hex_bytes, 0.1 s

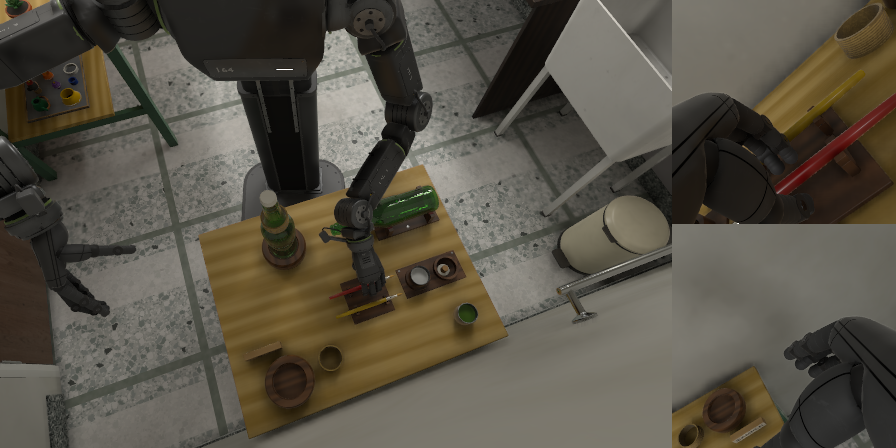R -314 576 133, 75 65 -8, -39 34 -85, 81, tips 13 -10 103, 18 89 104, 3 90 105, -11 90 102, -24 88 86. L 91 970 213, 7 97 -25, -33 26 91, 25, tips 13 -21 104, 18 -58 106, 3 -58 105, -10 -58 102, -23 -60 92. Base. Camera 998, 2 93 36, 100 -2 0

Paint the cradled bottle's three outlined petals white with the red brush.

800800800800800800000800800800800800800800800800800800800800800800800800800800800800CE38007E680080082680080081A80080081A80080081A800800800800
